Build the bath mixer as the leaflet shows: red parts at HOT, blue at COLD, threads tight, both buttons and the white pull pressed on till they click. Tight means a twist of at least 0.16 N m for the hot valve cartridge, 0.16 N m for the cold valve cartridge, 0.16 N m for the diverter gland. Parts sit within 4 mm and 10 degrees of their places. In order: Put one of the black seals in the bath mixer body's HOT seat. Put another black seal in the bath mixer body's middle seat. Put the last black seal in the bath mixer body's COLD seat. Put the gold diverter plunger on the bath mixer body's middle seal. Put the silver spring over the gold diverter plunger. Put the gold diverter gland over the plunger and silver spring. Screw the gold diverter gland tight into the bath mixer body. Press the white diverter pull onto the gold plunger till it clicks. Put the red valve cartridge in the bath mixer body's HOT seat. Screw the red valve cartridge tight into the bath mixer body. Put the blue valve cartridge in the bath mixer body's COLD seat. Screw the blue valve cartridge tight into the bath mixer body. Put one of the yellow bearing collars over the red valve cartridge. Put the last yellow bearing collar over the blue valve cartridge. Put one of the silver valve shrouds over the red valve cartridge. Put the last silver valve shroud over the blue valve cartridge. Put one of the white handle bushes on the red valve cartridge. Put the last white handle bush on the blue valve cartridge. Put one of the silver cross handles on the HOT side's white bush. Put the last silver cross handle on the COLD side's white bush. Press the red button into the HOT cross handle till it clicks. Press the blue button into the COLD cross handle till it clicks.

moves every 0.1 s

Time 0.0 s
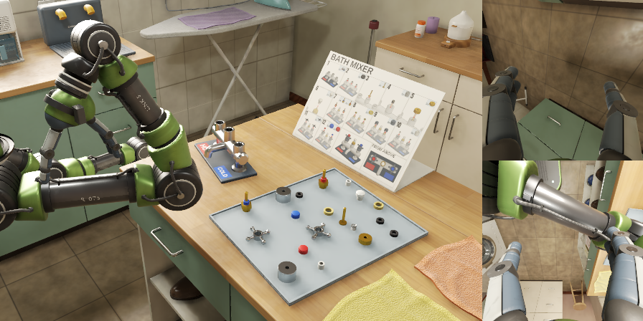C532 R424628452500600500573500569126t500425646i512574647m488574647e466652471 L418785639535588533436548440126t500575645i512426647m488426647e347713573

R499499500 L499499500
L499498500
R499496500e499498502 L499496500e501495501
R498492500e499494502 L499492499e501491501
R498488499e499490502 L499488499e501486501
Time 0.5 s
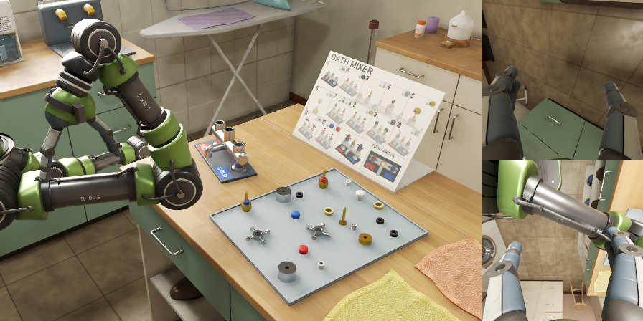C532 R424627452500600500573500569126t500425646i512574647m488574647e466651471 L418784639535588533436548440126t500575645i512426647m488426647e347713573

R498484499e499486502 L499484499e501482501
R498480499e499483502 L499480500e501479501
R499476500e499478502 L499476500e501476501
R499472500e500475502 L499472500e501474501
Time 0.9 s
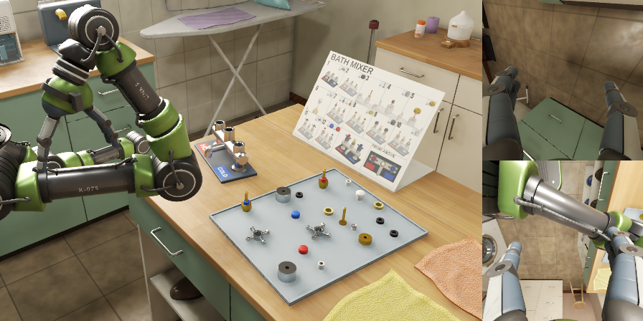C532 R424621452500600500573500569126t500425646i512574647m488574647e466645471 L418777639535588533436548440126t500575645i512426647m488426647e347707573

R499469500e500471502 L499469500e501473501
R498470500e500472502 L499469499e501473501
R498471500e500473502 L499470499e501472501
R498472500e499474502 L499471499e501471501
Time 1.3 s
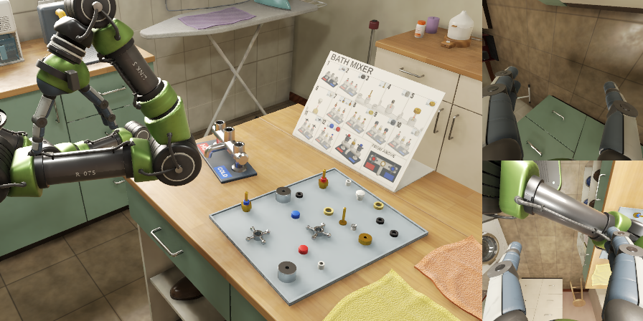C532 R424611452500600500573500569126t500425646i512574647m488574647e467635471 L418767639535588533436548440126t500575645i512426647m488426647e347698572

R499471499e499473502 L499471500e501471501
R499473499e499475502 L499473500e502471502
R499474499e499476502 L499473500e502472502
R498474500e499476502 L499473500e502472502
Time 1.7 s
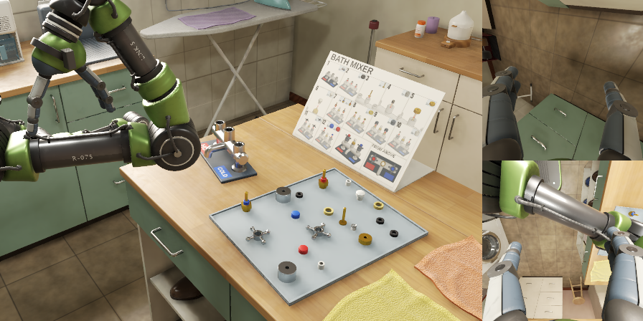C532 R424601452500600500573500569126t500425646i512574647m488574647e467626471 L418758639535588533436548440126t500575645i512426647m488426647e347689572

R498474500e499476502 L499473500e502472501
R498473500e499475502 L499473500e501472501
R498473500e499476502 L499474500e501472501
R499474500e499476502 L499474499e501472501
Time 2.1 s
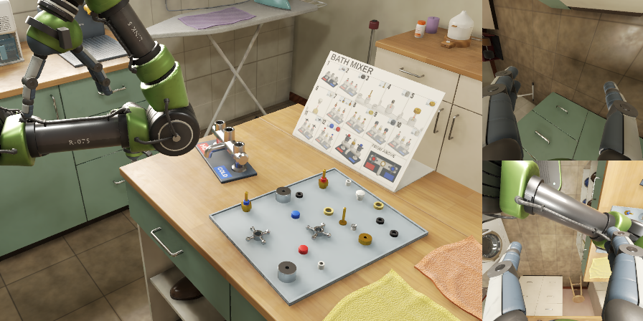C532 R424593452500600500573500569126t500425646i512574647m488574647e467617471 L418749639535588533436548440126t500575645i512426647m488426647e347680572

R499473500e499475502 L499473499e501472501
R499473500e499475502 L499473499e501472501
R498473499e499475502 L499473500e502472502
R498474499e499476502 L499474500e502472502
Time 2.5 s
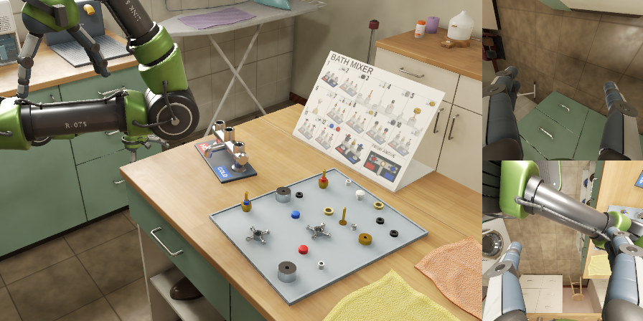C532 R424583452500600500573500569126t500425646i512574647m488574647e467608471 L418740639535588533436548440126t500575645i512426647m488426647e347671572

R498474499e499477502 L499474500e502472502
R498475500e499477502 L499474500e502472501
R498475500e499477502 L499474500e501472501
R498475500e499477502 L499474499e501472501
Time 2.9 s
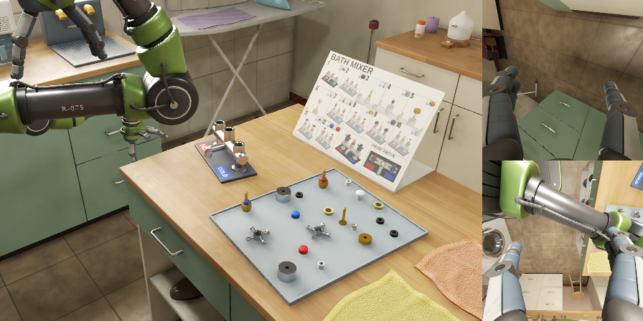C532 R424575452500600500573500569126t500425646i512574647m488574647e467599471 L418731639535588533436548440126t500575645i512426647m488426647e347662572

R499473500e499475502 L499472499e501472501
R499473500e499475502 L499472499e501472501
R498473499e499476502 L499473500e502472502
R498475499e499477502 L499475500e502472502
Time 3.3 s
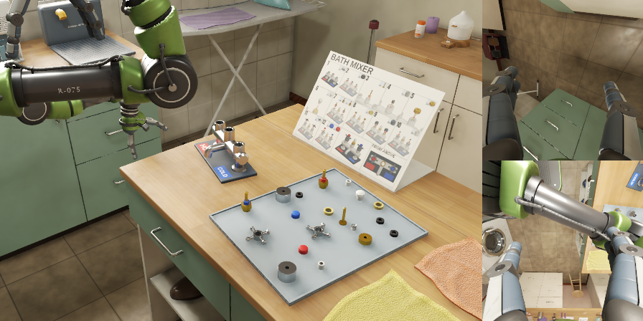C532 R424566452500600500573500569126t500425646i512574647m488574647e467590471 L418722639535588533436548440126t500575645i512426647m488426647e347653572

R498474499e499476502 L499474500e502472502
R498474500e499477503 L498474500e501472502
R498473500e499476503 L498473500e501472501
R498474500e499476503 L498474499e501472501
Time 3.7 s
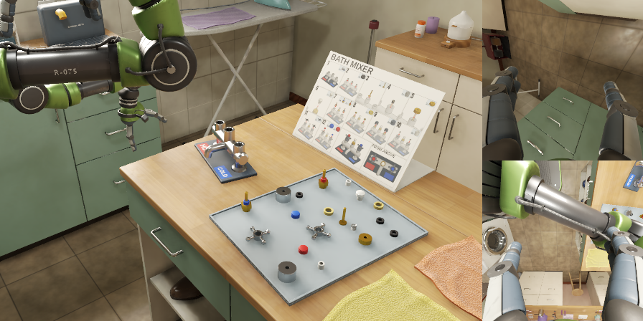C532 R424557452500600500573500569126t500425646i512574647m488574647e467581471 L418714639535588533436548440126t500575645i512426647m488426647e347645572

R498472500e499475502 L499472499e502472501
R499473500e499475502 L499473499e502472502
R499474499e499476502 L499474500e502472502
R498475499e499477502 L499474500e502472502
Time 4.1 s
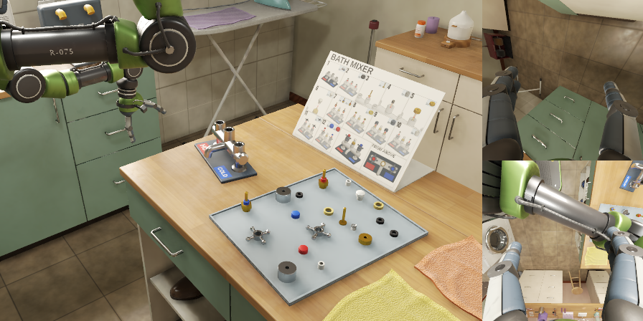C532 R424548452500600500573500569126t500425646i512574647m488574647e467572471 L418705639535588533436548440126t500575645i512426647m488426647e347636572

R498475499e499477502 L499474500e502472502
R498474500e499477503 L499473500e502472502
R498474500e499476503 L499474499e502472502
R498474500e499476503 L498473499e502472502
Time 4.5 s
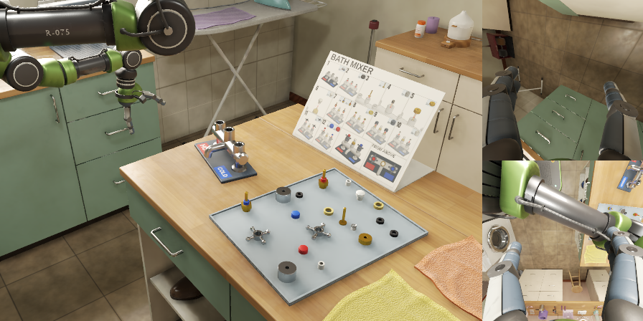C532 R424540452500600500573500569126t500425646i512574647m488574647e467564471 L418696639535588533436548440126t500575645i512426647m488426647e347627572

R498475500e499477502 L498475499e502471502
R498478500e499480502 L498477500e502470502
R498481499e499484502 L499482500e503473503
R498486499e499488502 L499485500e503479502
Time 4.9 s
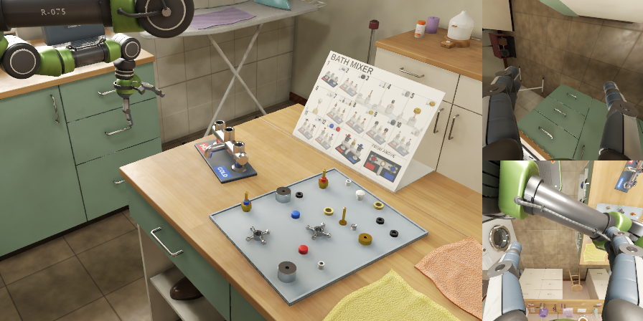C532 R424532452500600500573500569126t500425646i512574647m488574647e466556471 L418688639535588533436548440126t500575645i512426647m488426647e347618573

R499490500 L499490500e502486502
R499494500
hold
hold
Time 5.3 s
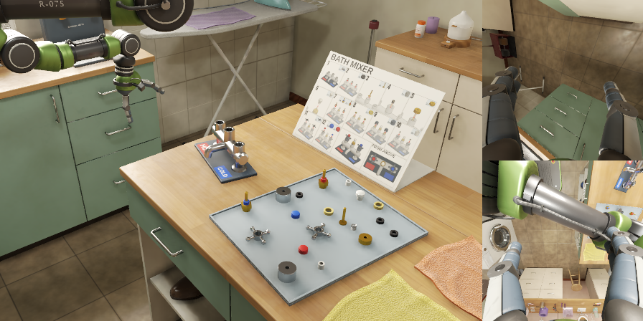C532 R425530452500600500573500569126t500425646i512574647m488574647e466554471 L418686639535588533436548440126t500575645i512426647m488426647e347615573

hold
hold
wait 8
R499508502498500505500 L501496500502506499500t500492500i500508500m500508500
R499520505496500512500 L504494501503513498500t500488500i500512500m500512500
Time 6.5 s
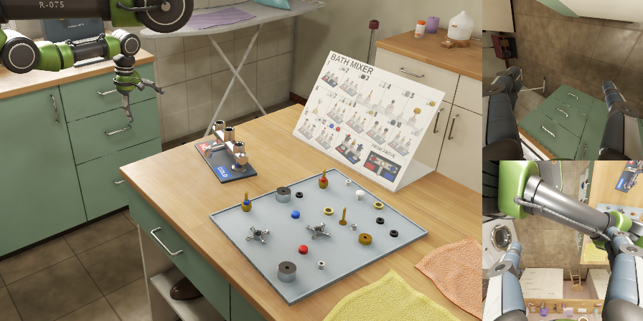C532 R424531452497600499573503569126t500425646i512574647m488574647e466555471 L418686639536587532434549443122t500570646i512431647m488431647e347615573

R499537510492501523500 L508490501506524496500t500489500i500511500m500511500
R497550514488501531500 L510487502508533496500t500489500i500511500m500511500
R490559515484501537500 L509485500509540497500t500489500i500511500m500511500
R483563514481500540500 L506483499510544499500t500489500i500511500m500511500
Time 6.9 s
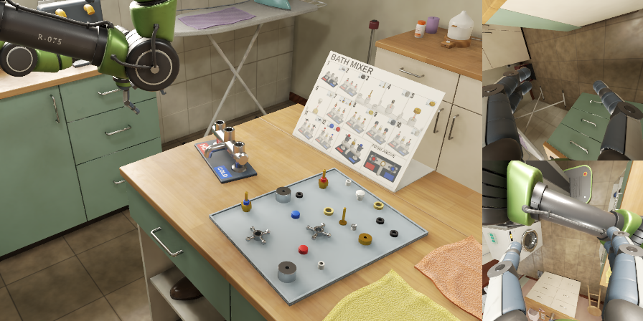C532 R423548456462591485566538565126t500425646i512574647m488574647e457584475 L422682639550583523420555476093t500556646i512446647m488446647e345617571

R474561511478500541500 L501484497511545502500t500489500i500511500m500511500
R467557508476499540500 L497484496512544503500t500489497i500511496m500511496
R462552504474498539500 L492486496512543505500t500489493i500511492m500511492
R458546500472497538500 L488487497512543508500t500488486i500513485m500513485
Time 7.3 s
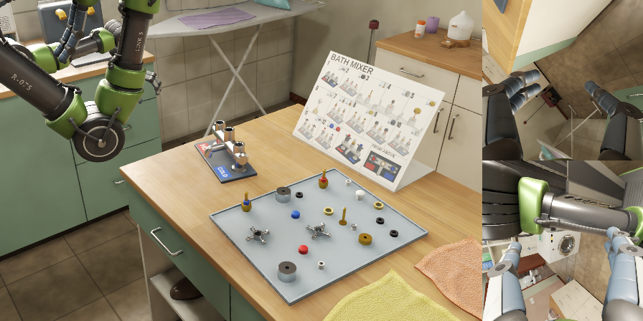C532 R411567458426556461536580547126t500425646i512574647m488574647e427622472 L422677638555584506418552526063t500541641i512461641m488461641e343619570

R455540497471496538500 L484488498512544510500t500488487i500512488m500512488
R453533493469494537500 L480488500512544513500t500489491i500511492m500511492
R452528490468493536500 L475489501512543515500t500489496i500510497m500510497
R452521487467492535500 L471489504513542517500t500499498i500500499m500500499
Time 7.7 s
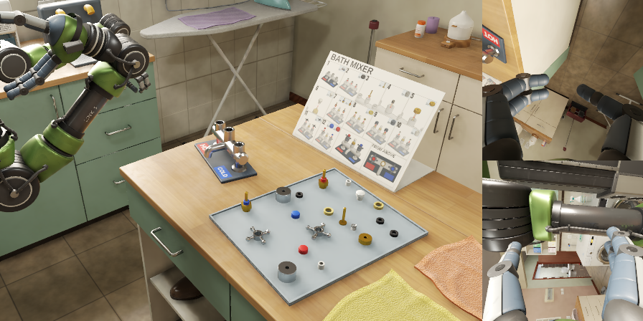C532 R395577456417502444494599514126t500425646i512574647m488574647e385640454 L415673638541591493438533571035t500527630i512475631m488475631e341621569

R452515485466492534500 L467488506513540519500t500493497i500505498m500505498
R454508483466491533500 L466486509513539521500t500498500i500501500m500501500
R457503482467490531500 L465485512512536522500t500493498i500506499m500506499
R464500484471490527500 L468486512511531521500t500489495i500509497m500509497
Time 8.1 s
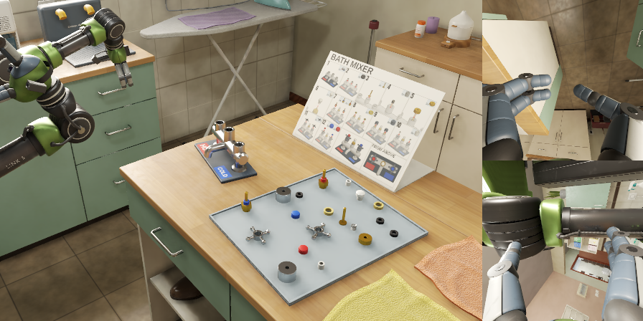C532 R380578450433450445458586472126t500425646i512574647m488574647e347634425 L403669641514599494471510595027t500522628i512478630m488478630e339623567

R473498487477492520500 L474488511509524517500t500500501i500501500m500501500
R483497491484495513500 L483491507506516512500t500503503i500498502m500498502
L491495504i500497502m500497502
R497499498497499502500
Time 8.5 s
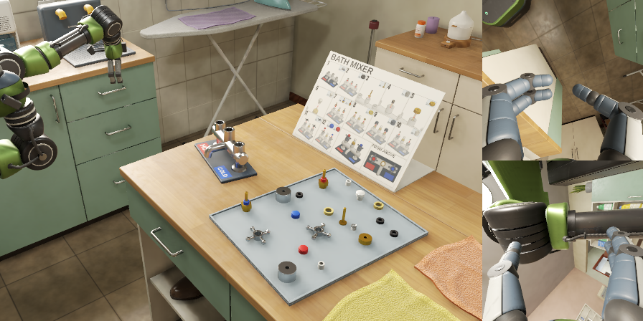C532 R375577448446431453448572454126t500425646i512574647m488574647e331621410 L396666644500600499488501599027t500522629i512478630m488478630e338624566

hold
hold
hold
hold
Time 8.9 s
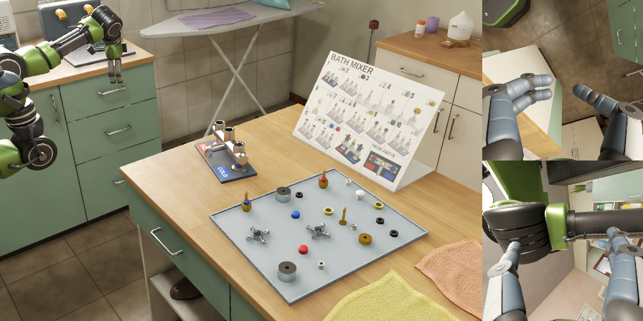C532 R375577448446431453448572454126t500425646i512574647m488574647e331621409 L397666644500600499488500599027t500523630i512478630m488478630e338624566

hold
R498500498 L499499498
R498500498 L499499498
hold
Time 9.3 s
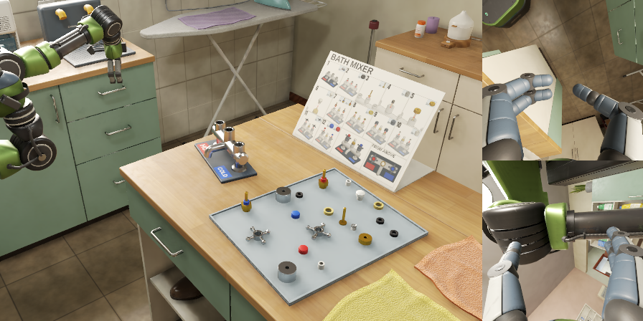C532 R375577447445431453448572454126t500425646i512574647m488574647e331620409 L396666644500600500488500599027t500523630i512478630m488478630e338624566

hold
hold
B501499499
B503495496
B507488490
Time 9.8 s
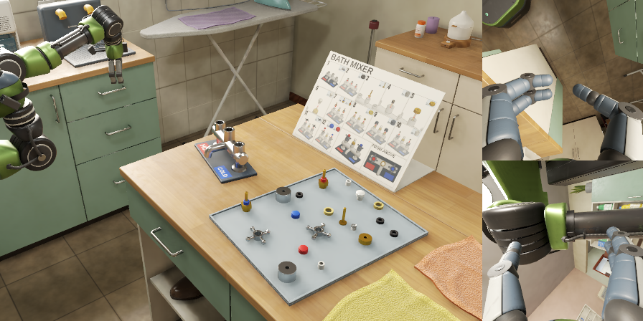C532 R375577447445431453448572455126t500425646i512574647m488574647e331620409 L398666643500600499489501599027t500523630i512478630m488478630e339624566

B512480483
B517473477
B521466472
B525459467
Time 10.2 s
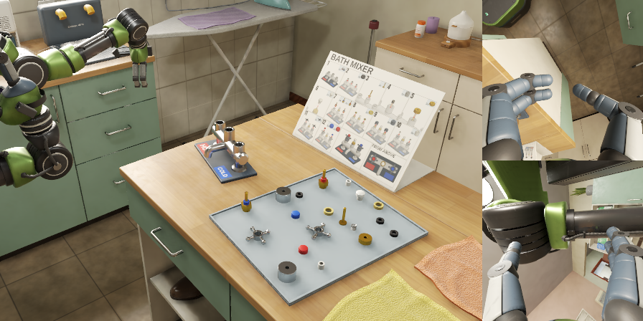C532 R387577439442431457445572458126t500425646i512574647m488574647e339620406 L424666633500600499496501600027t500523630i512478630m488478630e357624561

B528454462
B531449457
B533445453
B534441451
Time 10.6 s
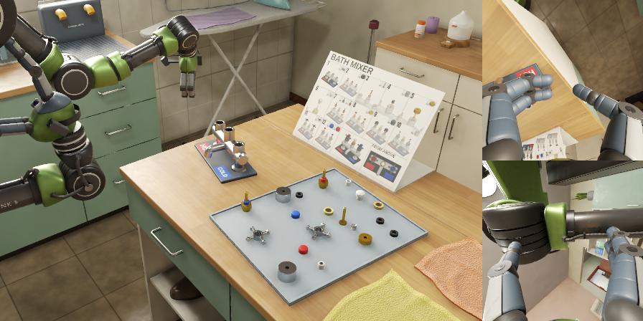C532 R406577424437431465440572466126t500425646i512574647m488574647e354620397 L467666612500600499509501600027t500523630i512478630m488478630e390624550

R500500497 B535438449
B537436447
B538435446
B537436447
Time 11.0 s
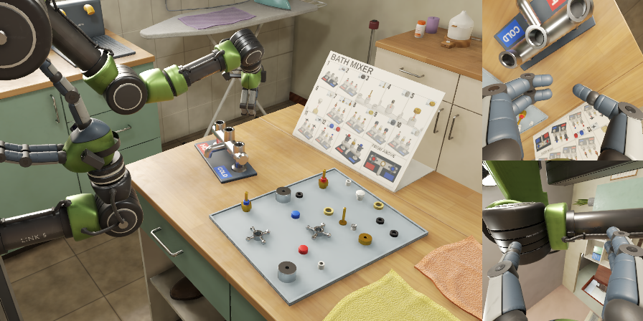C532 R427577402432431475435572475126t500425646i512574647m488574647e370620383 L516666579500600499524501597027t500523630i512478630m488478630e429624529

B536437448
B536439449
B534442452
B532446455
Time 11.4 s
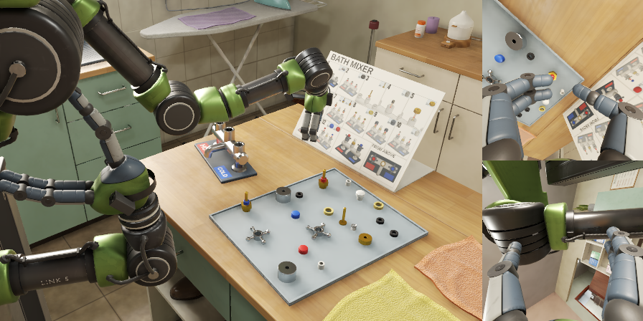C532 R443577379430431485432572485126t500425646i512574647m488574647e384620368 L556666541499600500537500593027t500523630i512478630m488478630e464624504

B529451459
B527456463
B523462468
B519469473
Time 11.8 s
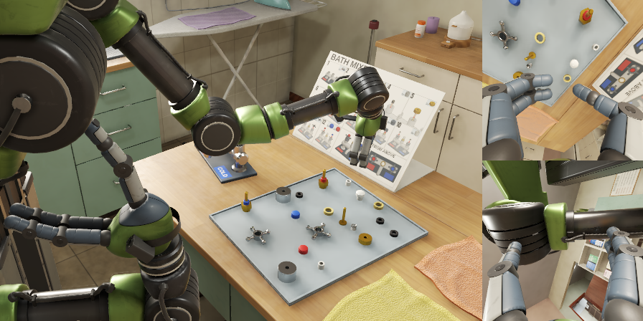C532 R452577361428431492431572492126t500425646i512574647m488574647e393620356 L581666510499600500547500588027t500523630i512478630m488478630e487624482

B515476479
B511483486
B506490492
hold
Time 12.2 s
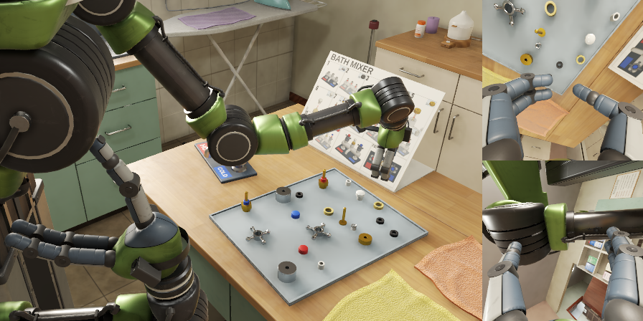C532 R455577354428431495431572495126t500425646i512574647m488574647e396620350 L590666499499600500550500587027t500523630i512478630m488478630e496624472

hold
L498499502
hold
hold
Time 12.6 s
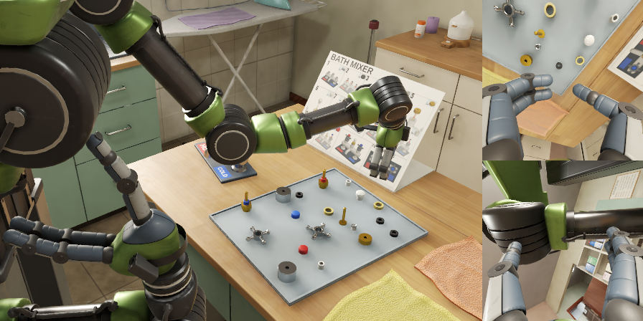C532 R454577355428431495431572494126t500425646i512574647m488574647e397620350 L589666500500600499550501587027t500523630i512478630m488478630e496624472

hold
hold
hold
hold
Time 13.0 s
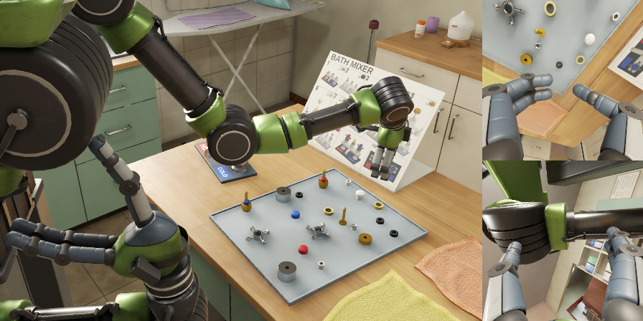C532 R455577355428431495431572494126t500425646i512574647m488574647e397620350 L589666499500600500550500587027t500523630i512478630m488478630e496624472

hold
hold
hold
L500507498
L501517496
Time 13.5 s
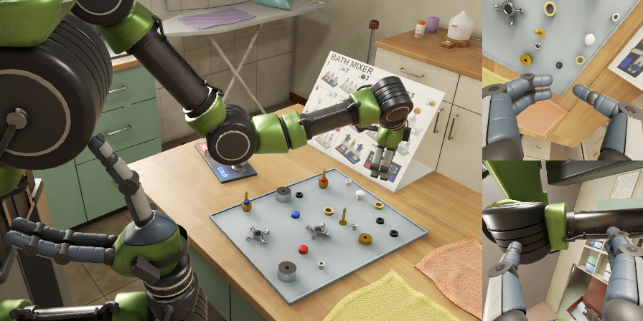C532 R455577355428431495431572494126t500425646i512574647m488574647e397620350 L589666499500600500550501587027t500523630i512478630m488478630e496624472

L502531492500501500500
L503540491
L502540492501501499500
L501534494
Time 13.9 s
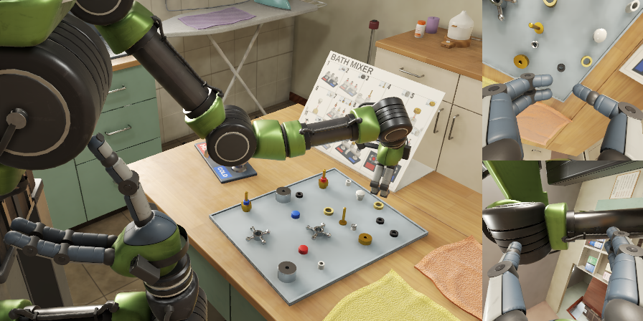C532 R455577355428431495431572494126t500425646i512574647m488574647e397620350 L590679497499600500551501586027t500523630i512478630m488478630e496624471

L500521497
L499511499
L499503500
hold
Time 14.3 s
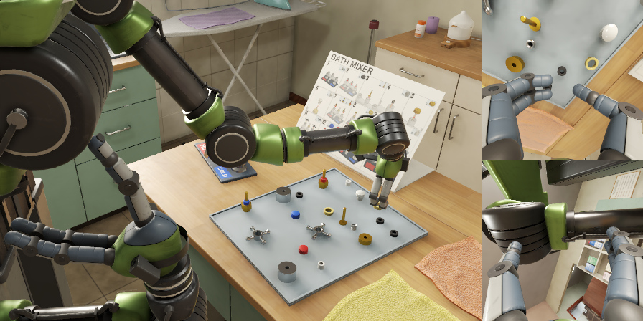C532 R455577355428431495431572494126t500425646i512574647m488574647e397620350 L590684496500600500551500586027t500523630i512478630m488478630e496624471

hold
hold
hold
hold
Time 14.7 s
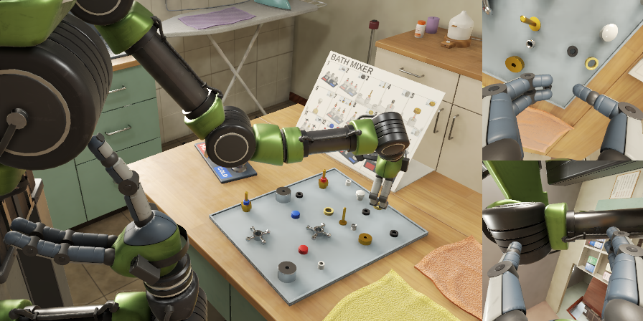C532 R455577355428431495431572494126t500425646i512574647m488574647e397620350 L591684496500600500551500586027t500523630i512478630m488478630e496624471

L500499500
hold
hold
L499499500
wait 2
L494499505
